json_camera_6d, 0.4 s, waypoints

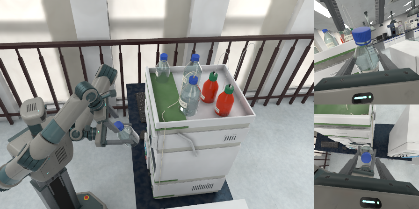R -195 89 1157, 31 53 79, 12 80 -58, 70. L -142 147 1249, 100 -1 7, 4 82 -57, 82. Camera 2625, 5 -72 -70
{"right": {"position": [-0.195, 0.089, 1.157], "rotation": [0.942, -0.276, -0.189, 0.119, 0.804, -0.582], "gripper": 0.070}, "left": {"position": [-0.142, 0.147, 1.249], "rotation": [0.053, -0.567, -0.822, 0.045, 0.824, -0.565], "gripper": 0.082}}

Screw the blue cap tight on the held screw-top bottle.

{"right": {"position": [-0.185, 0.104, 1.180], "rotation": [0.942, -0.276, -0.188, 0.120, 0.805, -0.581], "gripper": 0.070}, "left": {"position": [-0.141, 0.147, 1.248], "rotation": [0.052, -0.567, -0.822, 0.045, 0.824, -0.565], "gripper": 0.072}}
